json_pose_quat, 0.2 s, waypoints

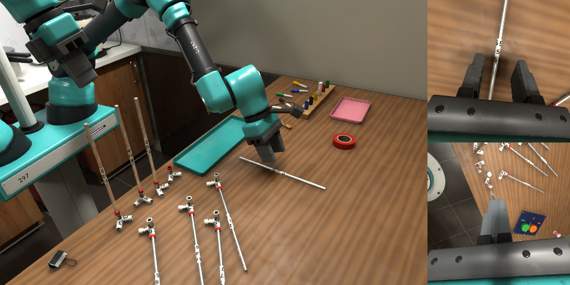R 544 -128 339, 33 14 -93, 93 -19 30, 0. L 817 146 62, 42 -5 -91, -13 -99 0, 40. Camera 1027 -472 533, -44 70 -55, 87 49 -8
{"right": {"position": [0.544, -0.128, 0.339], "rotation": [0.055, 0.753, 0.632, 0.175], "gripper": 0.000}, "left": {"position": [0.817, 0.146, 0.062], "rotation": [0.012, 0.974, -0.065, 0.215], "gripper": 0.040}}

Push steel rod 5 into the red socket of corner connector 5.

{"left": {"position": [0.826, 0.145, 0.052], "rotation": [0.012, 0.975, -0.065, 0.211], "gripper": 0.021}}
